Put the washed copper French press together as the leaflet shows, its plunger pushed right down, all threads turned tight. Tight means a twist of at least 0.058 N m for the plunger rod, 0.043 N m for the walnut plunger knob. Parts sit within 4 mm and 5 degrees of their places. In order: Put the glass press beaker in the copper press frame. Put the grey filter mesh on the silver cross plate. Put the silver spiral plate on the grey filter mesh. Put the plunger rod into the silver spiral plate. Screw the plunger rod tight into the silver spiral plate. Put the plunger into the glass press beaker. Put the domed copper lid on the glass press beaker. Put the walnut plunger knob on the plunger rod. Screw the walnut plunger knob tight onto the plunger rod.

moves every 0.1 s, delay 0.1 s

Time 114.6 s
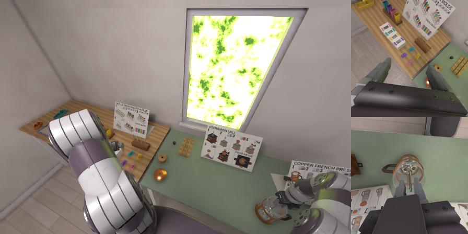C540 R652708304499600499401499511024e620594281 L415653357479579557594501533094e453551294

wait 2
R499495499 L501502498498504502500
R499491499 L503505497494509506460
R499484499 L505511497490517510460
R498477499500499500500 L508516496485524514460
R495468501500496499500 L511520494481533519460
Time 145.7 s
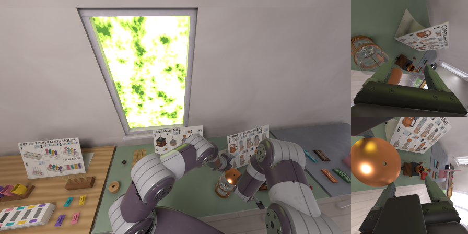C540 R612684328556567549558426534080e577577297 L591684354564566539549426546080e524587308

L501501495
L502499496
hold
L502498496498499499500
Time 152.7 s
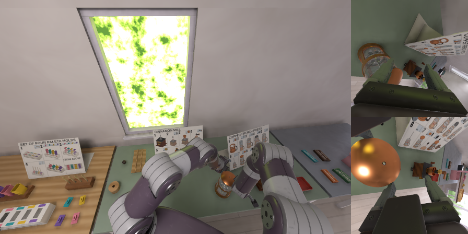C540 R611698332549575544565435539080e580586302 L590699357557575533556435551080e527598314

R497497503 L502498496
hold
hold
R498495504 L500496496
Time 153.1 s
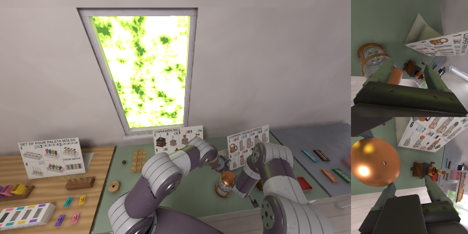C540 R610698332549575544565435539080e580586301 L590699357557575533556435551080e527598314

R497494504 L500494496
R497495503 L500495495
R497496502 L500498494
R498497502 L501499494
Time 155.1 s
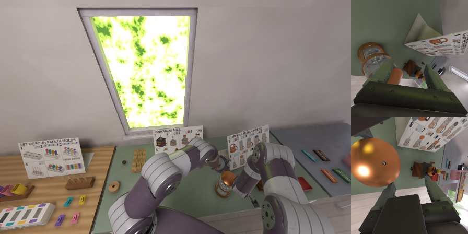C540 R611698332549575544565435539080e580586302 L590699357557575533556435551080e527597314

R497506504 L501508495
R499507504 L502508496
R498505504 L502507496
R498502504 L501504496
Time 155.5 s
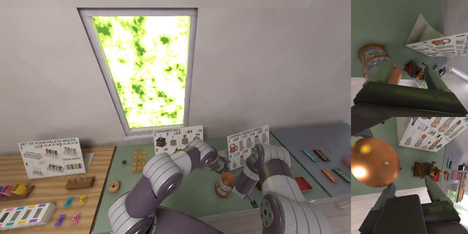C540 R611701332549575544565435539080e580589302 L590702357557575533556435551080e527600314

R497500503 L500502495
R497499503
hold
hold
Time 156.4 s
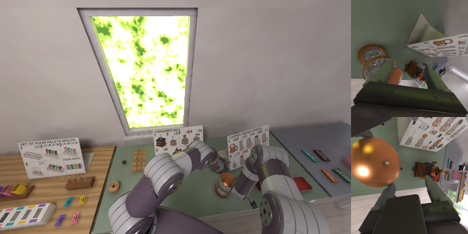C540 R611703332549575544565435539080e580591303 L590704357557575533556435551080e528602314

R498499504 L501501496
R498499503 L500500497
R499498502 L500499498
R500498499 L498499500
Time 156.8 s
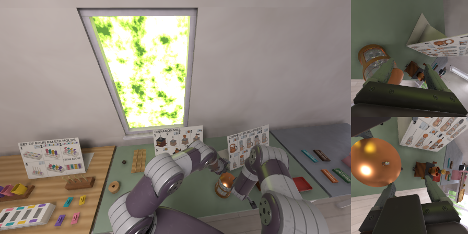C540 R611704332549575545565435539080e581591303 L590705357557575533556435551080e528603314

R502498497 L497499502
R502498496501500501500 L496499503
R501499496 L497499502
R500499497 L497499501
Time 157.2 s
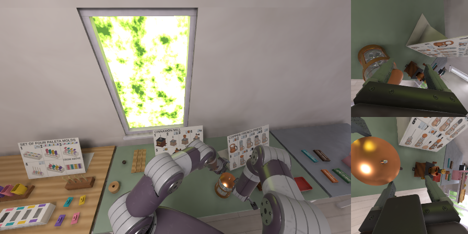C540 R612704331548575546566435538081e582591302 L590705358557575533555435552080e527602315

hold
hold
hold
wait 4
R497495498 L497495497
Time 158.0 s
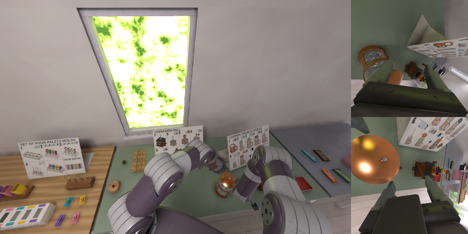C540 R612704330548575546566435538081e583591302 L589705358558575532555435552080e527602316

R495490496 L494490495
R495482492500501500500 L488485493500500501500
R497475489500502500500 L481484492500501502500
R504467485502505499500 L471487492501502504500
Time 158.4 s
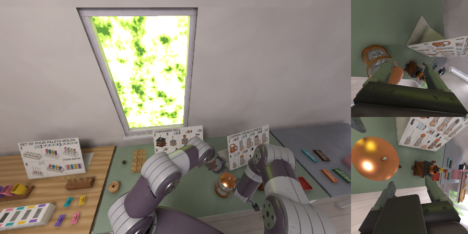C540 R611697328548575545566435537081e581584300 L585700356557576532556436552080e525596314

R514461482503507499500 L460493493501503507504
R528458479504510498500 L447504495500505510500
R539456477506513497500 L438514496500506512500
R546454476508515496500 L433519497500506512500
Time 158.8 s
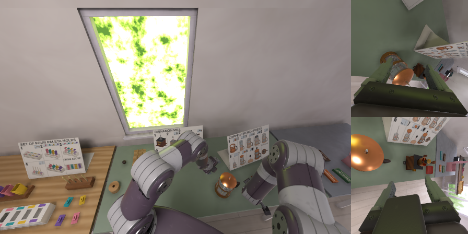C540 R619682321554572543569432526081e584573293 L568700354550581530566442548084e519590316

R550452476509516494500 L432521497499506512500
R551450475509516493500 L432521497498505511500
R552448474510516492500 L431521497498504510500
R552446474511515490500 L433519498498503508500
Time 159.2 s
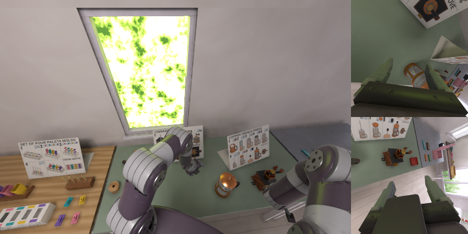C540 R640662311568562539567426502081e590560278 L540708353539589525577454543084e508590321

R552445473511515489500 L435518499499502507500
R551443472510515488500 L436517500499501506500
R549443472510514487500 L437516503500500505500
R542449474508512488500 L438515504501499504500
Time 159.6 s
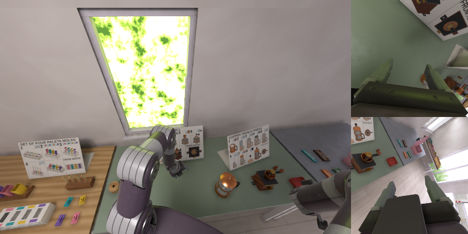C540 R664637299585543531551418475081e592550262 L510717353532592522583462542084e489595330

R534457478506509490500 L438514506502499503500
R524469484505507492500 L439513509504498503500
R515479489503505495500 L439513511506498503500
R507490494 L438512513508498504500
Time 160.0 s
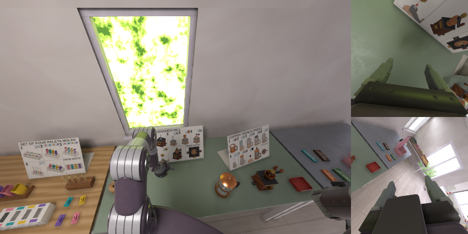C540 R675623292592531525539415464081e591547257 L486723356528592527583462541084e469601332

L436511515509499505500
R500498498501500499500 L436510517510499506500
L434510517511499507500
L432509518513501509500
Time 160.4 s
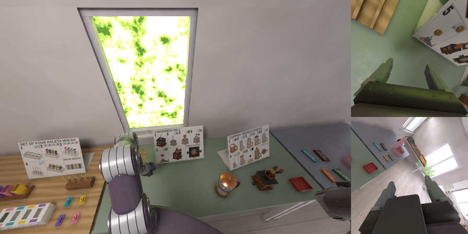C540 R676622292592530525538415463081e591547256 L459727362522589540585463537084e451608328

R500500499 L430507518513502511500
L429506519514503514500
L428505519514503516500
L427503518514504517500
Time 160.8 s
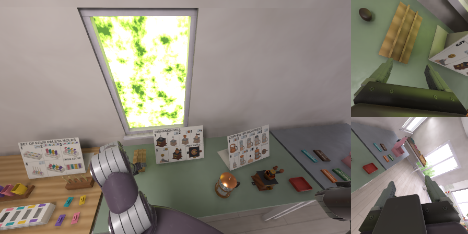C540 R676622292592530525538415464081e592547257 L431731370509583556593472526084e437617321

L428501517513505519500
L435500514511504519500
L446499511510503517500
L461498508507503513500
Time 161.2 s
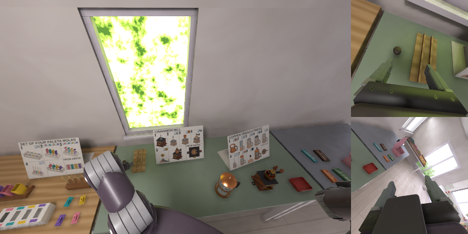C540 R677622292592530525538415464081e592547257 L404731377495573568598492516084e429627315

L475498504505502509500
L487497502503500505500
hold
hold
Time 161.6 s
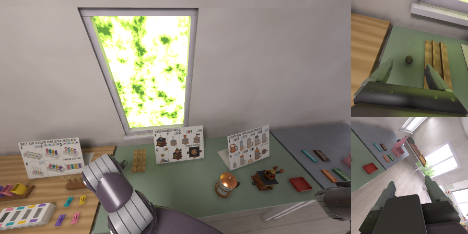C540 R676622292592530525538415464081e592547257 L397731378490569571599499514084e428630313

hold
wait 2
R501500498 L501499500
hold
hold
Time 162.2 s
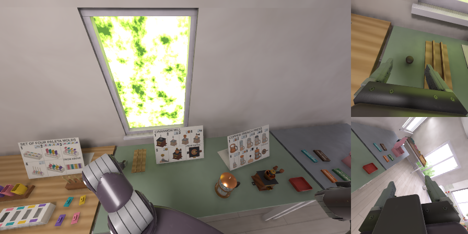C540 R677622292592530525538415464081e592547257 L398731378490569571599500514084e428631313

L501499499
hold
L500499499500500500468
L500501502
L500504506
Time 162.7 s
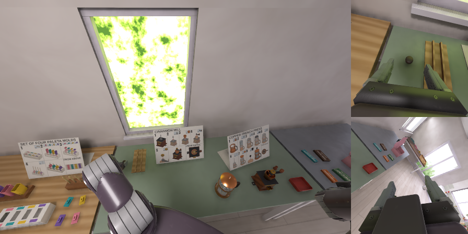C540 R677622292592530525538415464081e592547257 L397731379490569571599500514052e428631313

L500509513
L498513518500501501500
L498516521
L498517521
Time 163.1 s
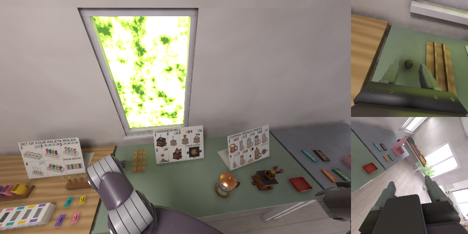C540 R677622292592530525538415464081e592547257 L397737386490569571599500513052e428639317

L499517516
L500516510
L499514504
L500511501
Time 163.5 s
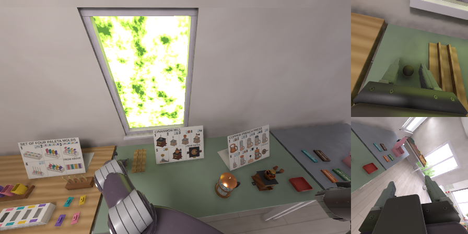C540 R677622292592530525538415464081e592547256 L396744391490570571599500513052e430649318

L500507499
L500505499
hold
hold
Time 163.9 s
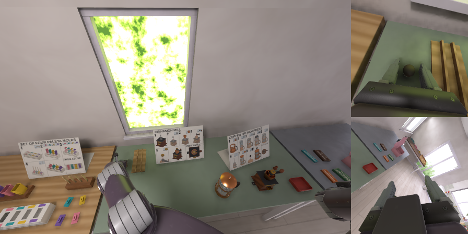C540 R677622292592530525538415464081e592547257 L396747391490570571599500513052e430652318

hold
L500499499500500500460
L500499499500500500460
L501499499500500500460
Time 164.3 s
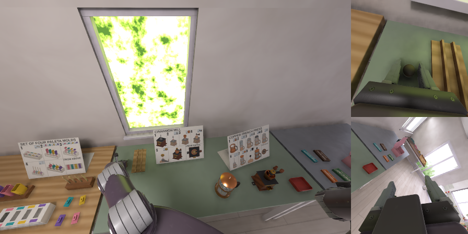C540 R677622292592530525538415464081e592547257 L396747391490569571599500513029e430653318

L501498499500500500490
L500498499500500500490
L500499499500500500490
hold
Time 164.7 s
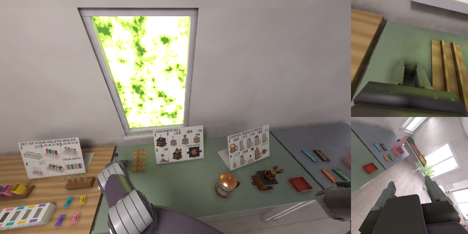C540 R677622292592530525538415464081e592547257 L396747391490570571599500513028e430652318

hold
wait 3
L500495499
L501490499
L501484499
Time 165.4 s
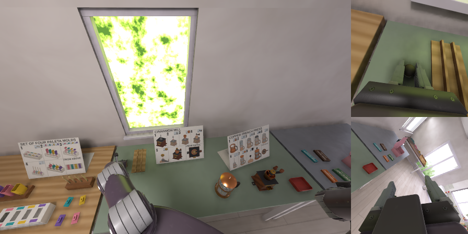C540 R677622292592530525538415464081e592547256 L396745391490570571599500514028e430650318

L503478499
L510473500500502500500
L518469501500505500500
L528469502500508499500
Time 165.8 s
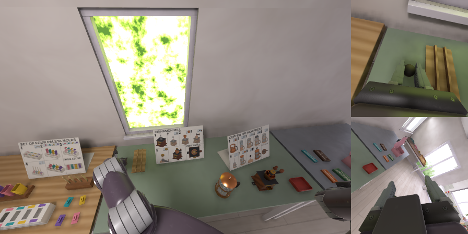C540 R677622292592530525538415464081e592547257 L400735392491569571599501511028e431638320

L537469502500510499500
Re499500500 L544471503500511500500e512464509
Re498500500 L549472504500513500500e515465509
L551472504500514499500
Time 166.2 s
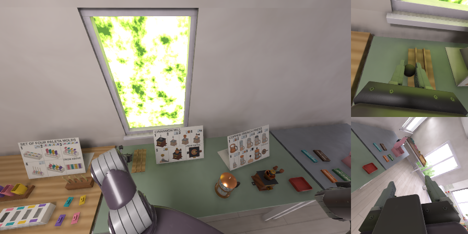C540 R677623292592530525538415464081e592548256 L417723394502569572600501496028e436624323

L551472503500514499500
L551472503500513499500
L551472503500513499500
L552472503500513499500
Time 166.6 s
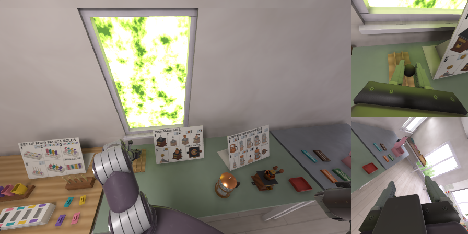C540 R677623292592530525538415464081e592548256 L438712395515570570598501478028e444611325

L551472503500514499500
L551472503500514499500
L551472503500514499500
L551473502500513499500
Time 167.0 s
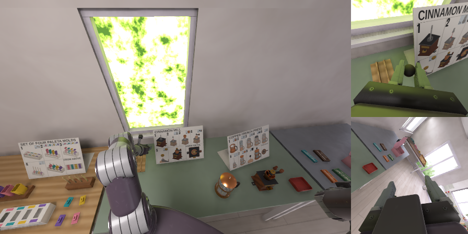C540 R676623292592530525538415464081e591548256 L459701397528570566592501460028e453600326

L551473500500513499500
L550477496500514500500
L550481492500515500500
R500499499 L551487485500515499500
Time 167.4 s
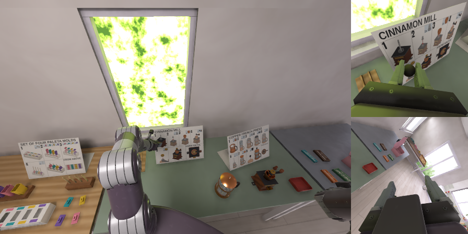C540 R676623292592530525538415463081e591548256 L479691397540570560583501444028e463592327

L550492479499515499500
L550496474499515499500
L550498471500515499500
L550499469500516499500
